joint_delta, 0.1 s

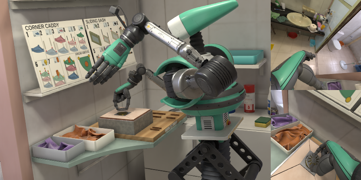R joints 34 25 -19 116 35 -93 27, 502 -122 984, -5 20 -98, 98 18 -1, 25, tips 15 19 125, 15 72 126, 7 45 63, -10 43 56, -22 42 51. L joints 83 139 -22 142 108 -87 139, 263 405 1287, 81 -13 -57, 12 -92 38, 96, tips 15 12 123, 21 -106 124, 4 -106 125, -13 -107 122, -28 -104 102. Torso joints 279. Base. Camera -465 1421 1472, 48 -85 -22, -87 -48 -7

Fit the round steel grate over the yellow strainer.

R494501499499498506499485t502523495i503476494m500500500r500500500l500500500 B500500500
